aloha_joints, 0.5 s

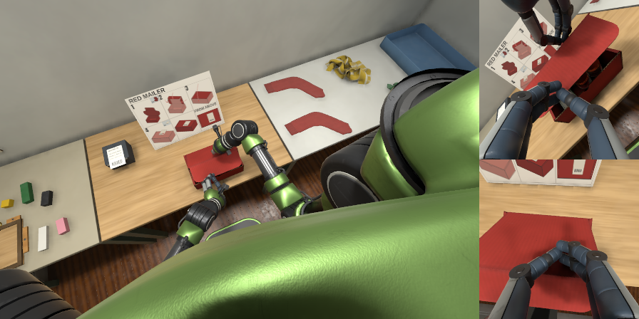R joints -6 -7 103 42 -81 76, 487 -102 198, 37 6 -93, 18 -98 0, 0, tips 0 -4 145, 12 4 146, -12 5 146. L joints -52 -26 108 3 -44 67, 369 -20 195, 86 -17 -47, -47 -59 -65, 0, tips 0 4 145, 12 -5 147, -12 -5 146. Torso joints 843. Base. Camera 85 -23 1025, 35 -15 -92, -39 -92 0
[-0.899, -0.447, 1.882, 0.050, -0.764, 1.169, 0.00, 0.000, 0.004, 0.145, 0.012, -0.005, 0.147, -0.012, -0.005, 0.146, -0.105, -0.116, 1.790, 0.732, -1.406, 1.332, 0.00, 0.000, -0.004, 0.145, 0.012, 0.004, 0.146, -0.012, 0.005, 0.146, 0.843, 0.000, 0.000, 0.000]

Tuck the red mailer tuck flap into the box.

[-0.855, -0.386, 1.859, 0.036, -0.869, 1.034, 0.00, 0.000, 0.002, 0.144, 0.012, -0.003, 0.146, -0.012, -0.003, 0.146, -0.105, -0.116, 1.789, 0.733, -1.405, 1.332, 0.00, 0.000, -0.002, 0.143, 0.012, 0.003, 0.146, -0.012, 0.004, 0.145, 0.843, 0.000, 0.000, 0.000]
